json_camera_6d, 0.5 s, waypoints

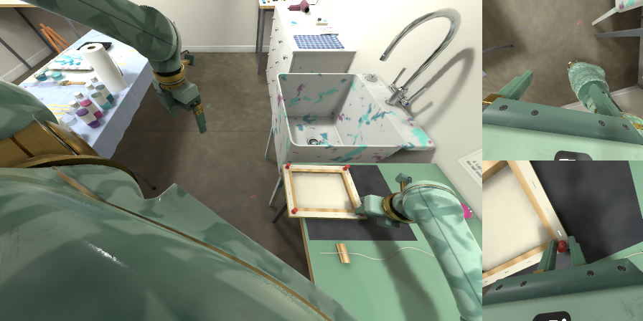R 401 170 523, 6 40 92, 96 22 -16, 25. L -160 -120 480, 0 55 84, 82 48 -31, 110. Base. Head 35 57. Camera 561, 0 -55 -84
{"right": {"position": [0.401, 0.170, 0.523], "rotation": [0.265, -0.891, 0.368, 0.962, 0.221, -0.158], "gripper": 0.025}, "left": {"position": [-0.160, -0.120, 0.480], "rotation": [0.567, -0.690, 0.449, 0.824, 0.475, -0.309], "gripper": 0.110}, "base": [0.000, 0.000, 0.000], "head": [0.603, 0.990]}

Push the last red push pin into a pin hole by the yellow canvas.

{"right": {"position": [0.401, 0.154, 0.498], "rotation": [0.264, -0.891, 0.369, 0.963, 0.220, -0.158], "gripper": 0.025}, "left": {"position": [-0.160, -0.120, 0.480], "rotation": [0.567, -0.690, 0.449, 0.824, 0.475, -0.309], "gripper": 0.110}, "base": [0.000, 0.000, 0.000], "head": [0.603, 0.990]}
